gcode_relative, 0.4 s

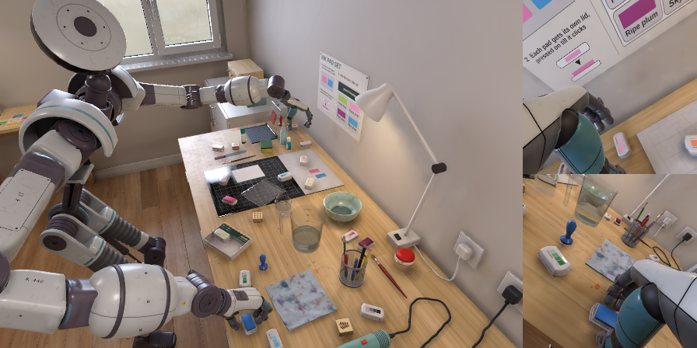R 511 -521 25, 0 -1 -100, 96 28 0, 45, tips 21 25 153, 34 91 155, 9 91 154. L 883 457 143, -1 0 -100, -98 -21 1, 74, tips 22 -11 153, 33 -106 155, 9 -105 155. Base. Camera 527 -1075 935, 8 82 -57, 99 -13 -5

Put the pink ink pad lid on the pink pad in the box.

T1 G91 G1 X0.0 Y0.0 Z0.0 A0.0 B0.0 C0.0 S45.6
T2 G91 G1 X37.9 Y36.0 Z-63.3 A0.0 B0.0 C0.0 S73.6
